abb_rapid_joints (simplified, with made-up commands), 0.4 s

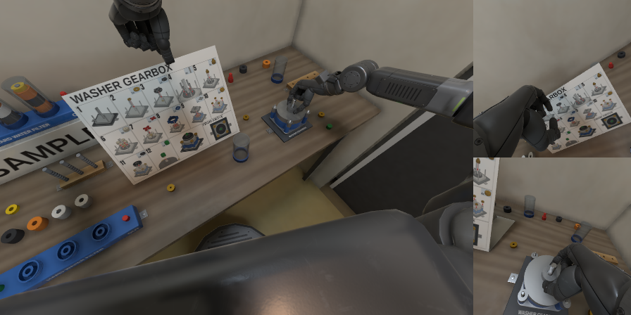R joints 85 71 -101 96 94 -33 19, 505 -323 88, -5 34 -94, 99 15 0, 17, tips 15 26 124, 15 71 126, 6 45 63, -10 43 56, -22 42 51. L joints 123 22 -96 103 83 -98 103, 458 57 343, 0 -1 -100, -91 -42 0, 6, tips 17 -32 106, 18 -62 108, 6 -44 75, -10 -40 66, -22 -39 59. Torso joints 313. Base. Head -12 59. Camera 71 -16 566, 48 -11 -87, -21 -98 0
T_ROB_R: MoveAbsJ [85.0,70.7,-100.7,96.0,94.1,-32.6,19.0], v10, fine, tool0;
T_ROB_R: g_MoveTo 17.3;
T_ROB_R: Set_thumb [15.3,25.5,124.0];
T_ROB_R: Set_index [15.4,71.0,125.6];
T_ROB_R: Set_middle [6.4,44.6,62.7];
T_ROB_R: Set_ring [-10.3,43.1,55.8];
T_ROB_R: Set_little [-22.2,41.7,50.6];
T_ROB_L: MoveAbsJ [122.6,21.6,-95.7,103.3,83.4,-98.2,102.8], v10, fine, tool0;
T_ROB_L: g_MoveTo 5.7;
T_ROB_L: Set_thumb [17.3,-32.3,106.5];
T_ROB_L: Set_index [18.0,-62.3,107.8];
T_ROB_L: Set_middle [6.3,-43.6,74.5];
T_ROB_L: Set_ring [-10.1,-40.1,66.2];
T_ROB_L: Set_little [-21.7,-38.9,59.4];
Set_torso [312.5];
Set_base [0.0,0.0,0.0];
Set_head [-11.9,58.9];

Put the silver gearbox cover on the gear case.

T_ROB_R: MoveAbsJ [87.1,71.6,-99.3,97.2,94.3,-35.9,19.8], v50, fine, tool0;
T_ROB_R: g_MoveTo 27.5;
T_ROB_R: Set_thumb [15.5,17.5,123.9];
T_ROB_R: Set_index [14.9,76.5,125.3];
T_ROB_R: Set_middle [6.4,42.4,70.2];
T_ROB_R: Set_ring [-10.3,41.2,61.3];
T_ROB_R: Set_little [-21.6,40.0,55.0];
T_ROB_L: g_MoveTo 5.6;
T_ROB_L: Set_thumb [17.3,-32.1,106.6];
T_ROB_L: Set_index [18.0,-62.4,107.8];
T_ROB_L: Set_middle [6.3,-43.3,74.1];
T_ROB_L: Set_ring [-10.1,-40.2,66.4];
T_ROB_L: Set_little [-20.8,-38.8,59.3];
Set_base [0.1,-0.1,0.0];
